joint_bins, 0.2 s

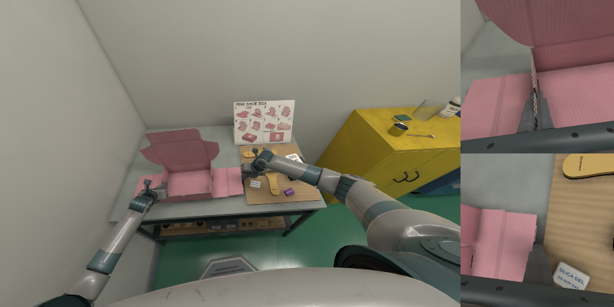R joints 38 36 -66 89 53 -57 53, 596 -156 27, 21 32 -92, -7 -94 -34, 0. L joints 1 28 -20 94 11 -38 26, 622 308 22, 75 -9 -66, -6 -100 7, 2. Torso joints 915. Base. Head -8 50. Camera 128 -14 836, 64 -9 -77, -14 -99 0

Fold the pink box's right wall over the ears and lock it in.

128 128 128 131 125 126 132 1 127 125 129 128 121 126 127 0 128 128 128 128 128 128
